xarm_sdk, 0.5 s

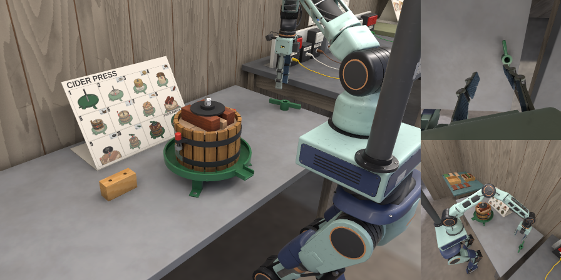R 514 -346 150, -1 1 -100, 31 -95 -1, 68. Base. Camera -310 859 671, 63 -61 -49, -69 -72 1
arm.set_servo_cartesian([513.9, -345.7, 149.6, -179.2, 0.3, 18.2])
arm.set_gripper_position(420)
base.move(0.0, 0.0, 0.0)

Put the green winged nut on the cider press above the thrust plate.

arm.set_servo_cartesian([527.4, -407.2, 84.5, -179.9, 0.0, 17.0])
base.move(0.0, 0.2, 0.0)
